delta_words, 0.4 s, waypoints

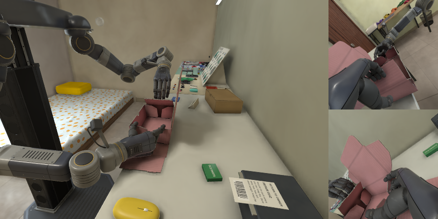R -49 285 505, 15 7 99, 99 -9 -14, 56, tips 27 -1 124, 16 96 125, 6 44 73, -10 40 65, -21 39 59. L -25 248 715, -3 97 -25, 8 25 97, 48, tips 14 -14 124, 21 -75 125, 3 -78 125, -12 -80 122, -28 -82 109. Base. Camera 1149, 0 39 92, 100 -1 0

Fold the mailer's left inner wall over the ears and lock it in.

R down 6 tipaway 0 close 2t488501500i498498500m500500499l500500500 L left 4 down 35 near 19 tipaway 14 tipright 1 close 2t501496500i500501500m501501500r500504500l500505500
